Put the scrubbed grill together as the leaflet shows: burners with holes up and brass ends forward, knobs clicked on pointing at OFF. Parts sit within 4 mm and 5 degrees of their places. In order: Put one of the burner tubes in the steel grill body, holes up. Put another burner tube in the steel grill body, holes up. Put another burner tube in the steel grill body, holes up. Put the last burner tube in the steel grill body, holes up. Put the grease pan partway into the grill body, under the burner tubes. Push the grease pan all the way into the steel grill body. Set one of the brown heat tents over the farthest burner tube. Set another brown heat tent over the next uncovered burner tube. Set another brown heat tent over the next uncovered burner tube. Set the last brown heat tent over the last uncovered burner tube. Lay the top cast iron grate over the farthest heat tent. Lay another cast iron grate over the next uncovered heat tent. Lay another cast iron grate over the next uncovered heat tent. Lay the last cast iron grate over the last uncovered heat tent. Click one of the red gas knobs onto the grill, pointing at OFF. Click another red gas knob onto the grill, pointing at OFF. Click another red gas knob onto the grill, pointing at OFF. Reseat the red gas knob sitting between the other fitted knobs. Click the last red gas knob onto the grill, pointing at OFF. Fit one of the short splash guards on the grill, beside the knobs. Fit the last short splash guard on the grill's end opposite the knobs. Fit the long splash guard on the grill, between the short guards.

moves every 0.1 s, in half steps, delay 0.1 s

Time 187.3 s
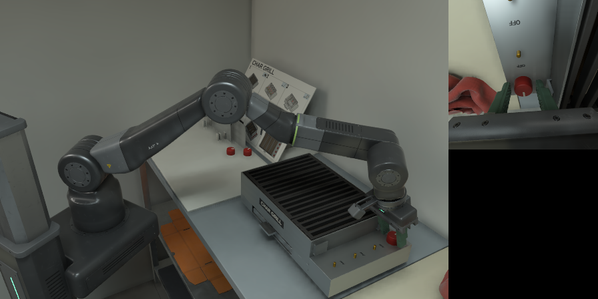C529 R600666435528595513457500590042e500582459

hold
hold
R490470496
R486442496
R488418497
R488412507
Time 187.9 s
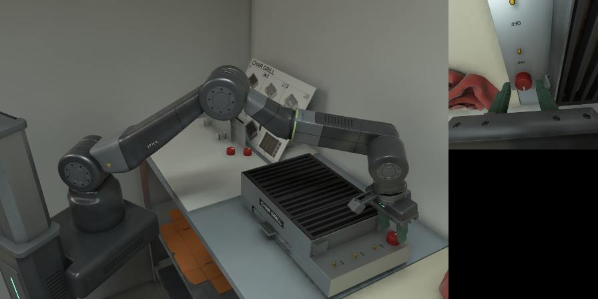C529 R599660435528595513457500590042e498579459

R470422540499500502500
R447444575497500505500
R434472596497500505500
R431496601498500506500
R431506601497500508500
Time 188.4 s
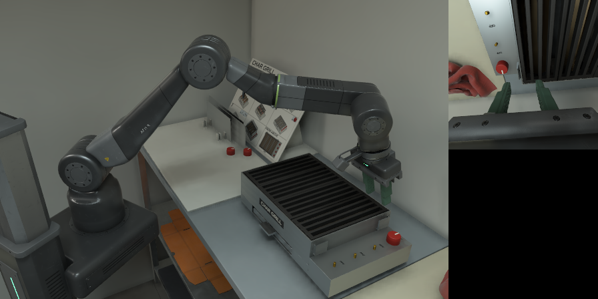C529 R589643449526596512457501590042e487562467

R429508600497500508500
R428508601498500506500
R428508601498500506500
R428508601497500508500
R429508600497500508500
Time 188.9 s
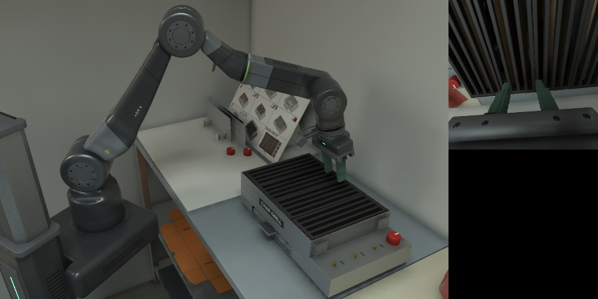C529 R570646477520598509457500590042e474550481

R429508600497500505500
R428508601497500505500
R428506601498500506500
R429508600498500506500
R429508600498500506500
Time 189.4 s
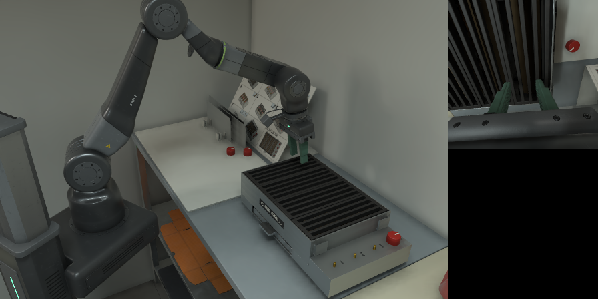C529 R550649505514599506458501591042e462543493

R428508601497500508500
R428506601497500508500
R429508600498500506500
R429508600498500506500
R429508600498500506500
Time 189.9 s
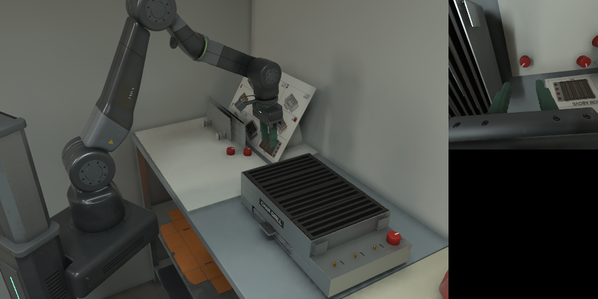C529 R531651533509600503458501591042e454541505

R429508600498500506500
R428508599498500506500
R431514598498500506500
R435522591498500506500
R447536575
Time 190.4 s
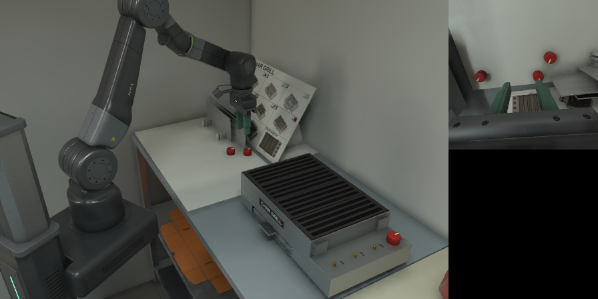C529 R512654561503600500458501591042e447543518

R461548554500500504500
R477550528
R491542511
R497524501
hold
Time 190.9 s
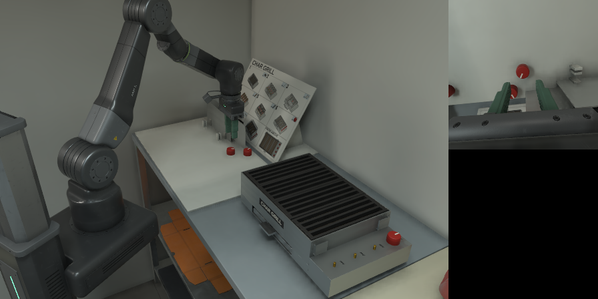C529 R503666574500600499458501591042e448549529

hold
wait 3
R499498497
hold
hold
hold
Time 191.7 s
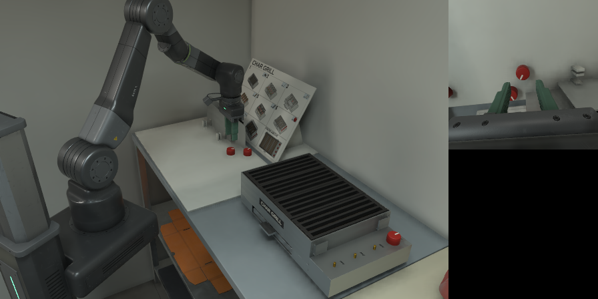C529 R503667574500600500458500591042e448550529

R499522497
R499544497500498500500
R499550497
R499546497
R499540497
